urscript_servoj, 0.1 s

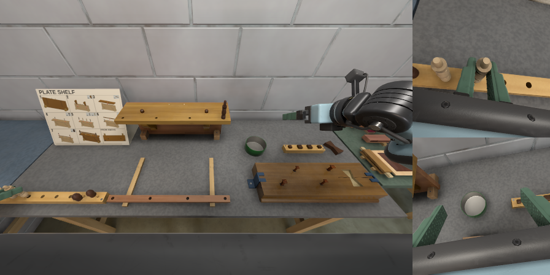R joints 68 68 -39 129 -127 77 48, 506 -322 1114, 74 6 -67, 8 -100 0, 110. L joints 134 116 -133 85 -56 33 -60, 342 696 907, 77 -7 -64, -9 -100 0, 17. Torso joints 478. Base. Head 0 47. Camera 143 1 1399, 68 0 -73, 0 -100 0
servoj([1.1943, 1.1906, -0.6827, 2.2565, -2.2205, 1.3472, 0.8380]) # right
rq_move(0) # right
servoj([2.3439, 2.0304, -2.3209, 1.4837, -0.9834, 0.5821, -1.0409]) # left
rq_move(215) # left
set_torso([0.478])
set_base([0.000, 0.000, 0.0000])
set_head([0.0004, 0.8200])

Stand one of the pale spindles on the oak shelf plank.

servoj([1.1916, 1.1900, -0.6845, 2.2549, -2.2227, 1.3453, 0.8376]) # right
servoj([2.2088, 2.0325, -2.1355, 1.5691, -1.0637, 0.6212, -0.8956]) # left
rq_move(239) # left
set_torso([0.479])
set_base([0.000, 0.000, -0.0001])
